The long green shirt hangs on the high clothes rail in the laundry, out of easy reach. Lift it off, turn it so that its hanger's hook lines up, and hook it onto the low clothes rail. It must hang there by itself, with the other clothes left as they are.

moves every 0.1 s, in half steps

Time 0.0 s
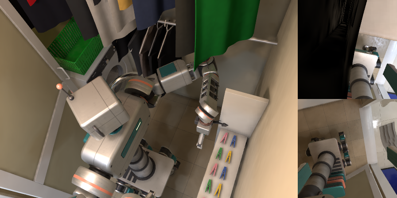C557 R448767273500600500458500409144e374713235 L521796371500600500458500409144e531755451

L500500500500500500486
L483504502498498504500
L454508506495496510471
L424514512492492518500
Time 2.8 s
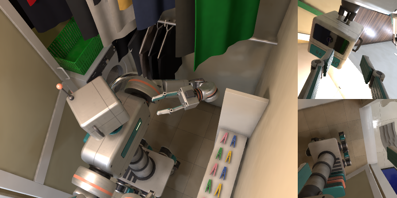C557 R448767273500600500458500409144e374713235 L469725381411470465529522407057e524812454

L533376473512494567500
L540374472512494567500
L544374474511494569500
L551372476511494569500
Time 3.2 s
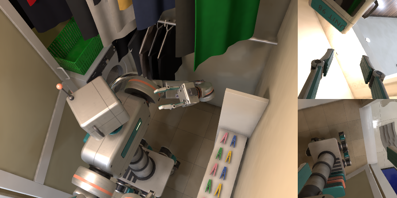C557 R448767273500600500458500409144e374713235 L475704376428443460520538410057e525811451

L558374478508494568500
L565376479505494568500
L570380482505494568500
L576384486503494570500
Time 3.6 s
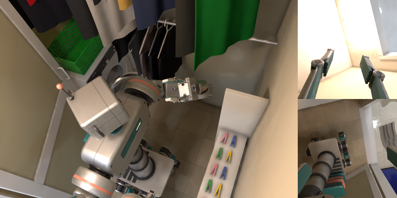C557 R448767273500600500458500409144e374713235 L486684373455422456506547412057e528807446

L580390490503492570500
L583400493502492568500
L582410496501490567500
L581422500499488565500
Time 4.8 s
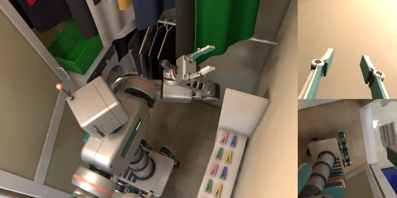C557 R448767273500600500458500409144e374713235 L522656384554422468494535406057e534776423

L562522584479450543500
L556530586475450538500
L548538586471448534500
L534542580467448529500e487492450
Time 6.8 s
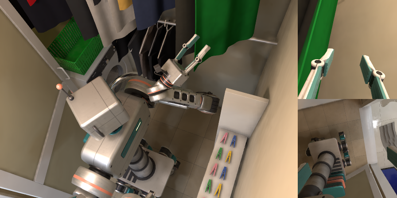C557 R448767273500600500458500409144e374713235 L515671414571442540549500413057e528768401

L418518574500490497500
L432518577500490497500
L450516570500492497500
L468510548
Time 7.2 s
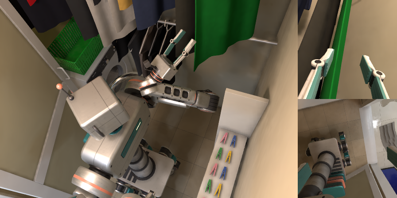C557 R448767273500600500458500409144e374713235 L504674426568440543553500415057e528763400

L486506526500496500500
hold
L499500501
hold
hold
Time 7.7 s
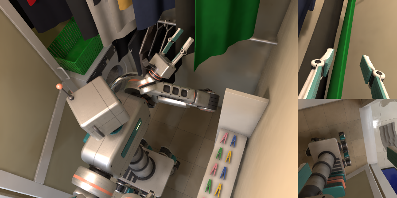C557 R448767273500600500458500409144e374713235 L503674428567440544555500416057e528762400

L508500506497500503500
L523500517494500508500e501496504
L541500530491500514500
L553500541488500519500
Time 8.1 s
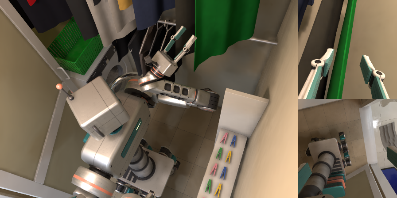C557 R448767273500600500458500409144e374713235 L507674431570445546555500416057e528761401

L559502544485500522500
L559502541485500522500
L552502534488500519500
L545502529491500517500
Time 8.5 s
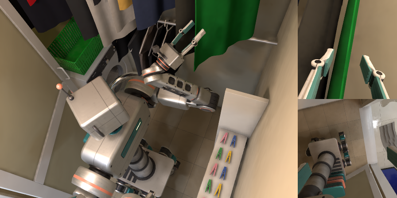C557 R448767273500600500458500409144e374713235 L516674438576458550555500416057e527760400

L533502522492500512500
L523500514
L512500508
L506500503499500501500
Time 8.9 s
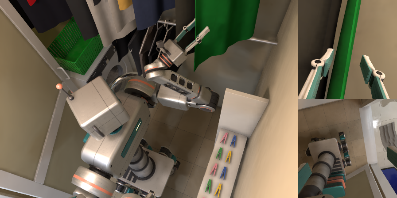C557 R448767273500600500458500409144e374713235 L520674440578463551555500416057e527759400

hold
L500500500499500501460
L500500500500500500460
L500500500500500500460e503500506
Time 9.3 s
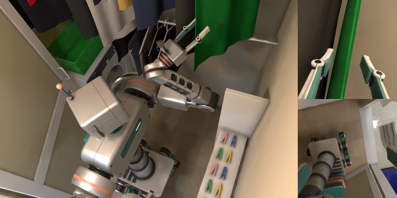C557 R448767273500600500458500409144e374713235 L520674440578463551555500416052e527759400

Le502498509
L500500500500500500460
L500500500500500500490
L500500500500500500490
L500500500500500500490
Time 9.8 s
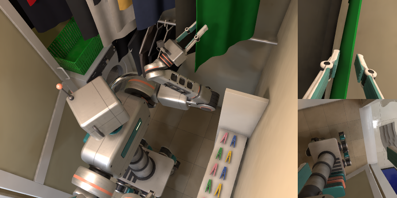C557 R448767273500600500458500409144e374713235 L520675440578463551555500416032e527759401

hold
hold
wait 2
L500484500
L501466501500500500490
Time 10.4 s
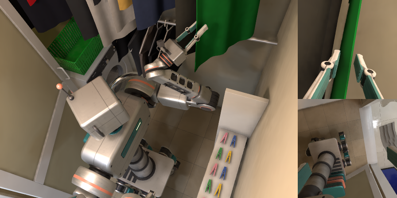C557 R448767273500600500458500409144e374713235 L520674441578464551555500416030e527759401

L506452500501500499500
L511450498
L522458494505500493500
L532468490505500490500
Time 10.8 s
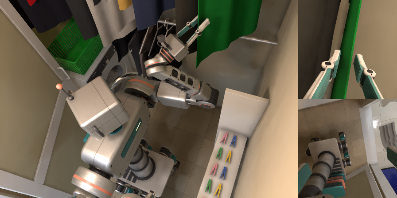C557 R448767273500600500458500409144e374713235 L522666440578462550555500416029e527754402

L539486481506500489500
L542502472506500489500e522552539
L540524467508500490500e519568534
L533544468506500492500e516578526
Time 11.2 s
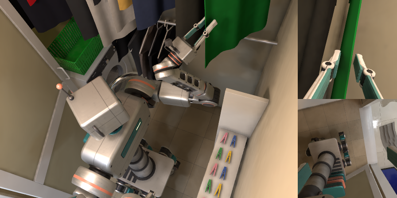C557 R448767273500600500458500409144e373713235 L529667436575456550555499417029e530762408

L524560467503500497490e511580512
L516572467500498500500e504576504
L513586464498494504500e499582499
L512598460498492504500e496598498
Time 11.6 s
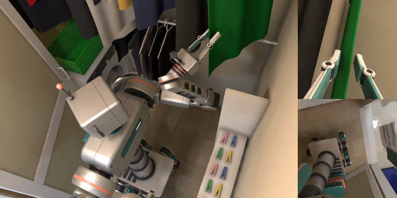C557 R448767273500600500458500409144e373713235 L532680430574457552557499418028e531775409

L516608458498492504500e491610502
L516616458498492504500e485614508
L515620460498492504500e479616513
L513624464498492504500e472616517
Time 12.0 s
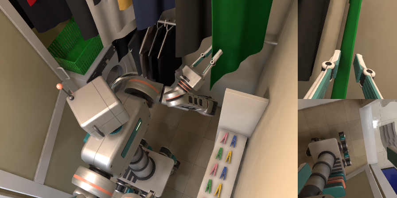C557 R448767273500600500458500409144e374713235 L535699423572459556561498421028e529793409

L512626465498494504500e466618519
L513626470498494504500e462616526
L511626471498494504500e457614533
L510628475499494501500e450612543
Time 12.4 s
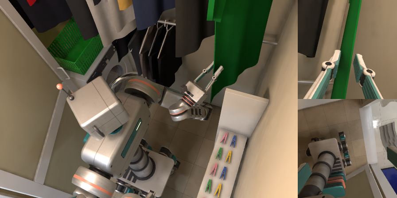C557 R448767273500600500458500409144e373713235 L537720418570462560565498424028e523813413

L507628478499496501500e444610545
L504630480500496503500e437606549
L501628483e432600550
L499630484501498501500e426596556
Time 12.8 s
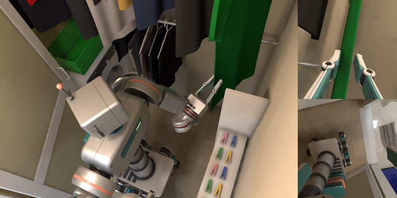C557 R448767273500600500458500409144e373713235 L537742415569463562566498425028e513831421

L498630486e419592560
L496630487e415584561
L492628488e411576559
L489626488e411566556
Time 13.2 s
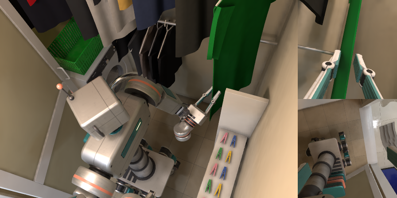C557 R448767273500600500458500409144e373713235 L537764412568463563567497426028e499845430

L489618488e415556549
L491604490e426544543
L493570493
L496536496503502500500
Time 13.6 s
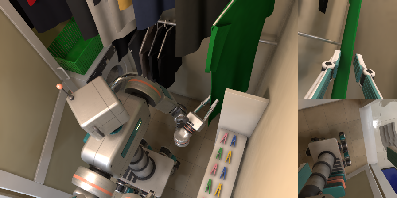C557 R448767273500600500458500409144e374713235 L535779411569463563567498425028e486854437

hold
hold
hold
hold
R500502500 L500502500e493506498
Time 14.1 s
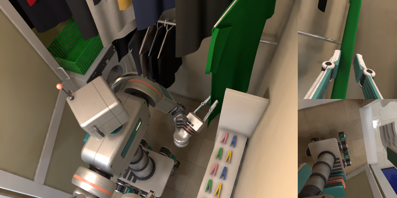C557 R448767273500600500458500409144e374713235 L535780411569463562566498425028e485854438

R500510500e491498514 L500510500e472524487
R500524500e486502523 L500522500e453546478
R500540500e484512528 L500538500e442564471
R500554500e486526523 L500552500e436574471
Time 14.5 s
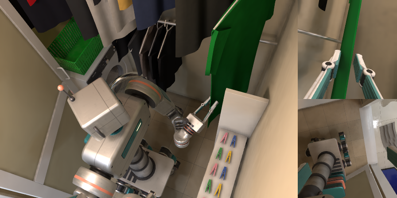C557 R448770273500600500458500409144e372714237 L535783411569463562566498425028e479861435

R501566499e489536518 L500566500e432580472
R501568499e494544514 L501568499503500500500e439578474
R501566499e497548508 L500568500e449574476
R501562499501500501500e500550506 L500564500e460570477
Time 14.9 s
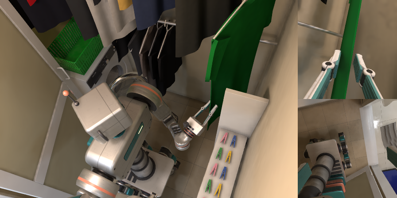C557 R448781273500600500458500409144e371721240 L535795411569463562566499425028e468874431

R501560499e501552504 L501560499e467568478
R501558499e503554503 L501558499500500500500e471566477
R501558499e503554500 L501558499e474564477
R501560499e504554499 L500560500501500501500e471564480
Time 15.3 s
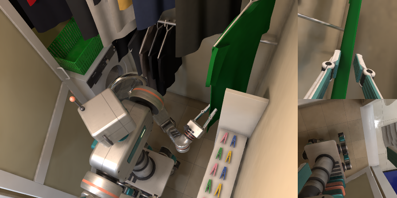C557 R449791272499600500458500409144e371730240 L535805410569463562566499425028e463885427

R501558499e504556496 L500558500e473564482
R501558499e506558495 L501558499e473562482
R501554499501500501500e507558493 L501554499e474560480
R500554500e506558492 L500554500e473560479
